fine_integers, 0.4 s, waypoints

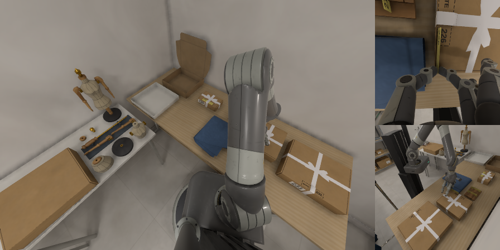R 484 -146 85, -3 -7 -100, -45 -89 8, 0, tips 0 -12 176, 30 108 170, 0 11 178, -30 94 176. Base. Camera 9 173 836, 54 12 -83, 22 -97 0
48356,-14582,8451,29855,-7067,-277,0,0,-1172,17577,3034,10789,17035,0,1097,17808,-3034,9450,17552,0,0,0

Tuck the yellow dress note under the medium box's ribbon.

47929,-15254,8551,29858,-7075,-286,1376,0,-1972,17576,3034,11639,16435,0,1757,17798,-3034,11053,16744,-2,0,2
